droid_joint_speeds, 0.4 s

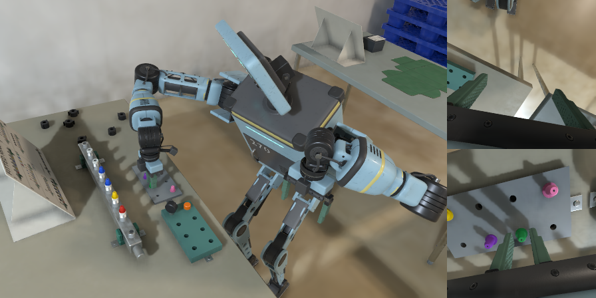R joints 136 53 -110 114 -86 79 -106, 476 -261 31, -1 0 -100, 26 97 0, 27. L joints 159 63 -92 120 120 -107 62, 382 290 257, 0 1 -100, 0 100 1, 110. Torso joints 323. Base. Camera 1110 589 994, -62 -51 -60, -68 73 8

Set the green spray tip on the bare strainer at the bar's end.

[-0.01, 0.00, 0.00, -0.01, 0.00, -0.01, -0.01, 0.91, 0.00, 0.00, 0.00, 0.00, 0.00, 0.00, 0.00, 0.00, 0.000, 0.000, 0.000, 0.000]
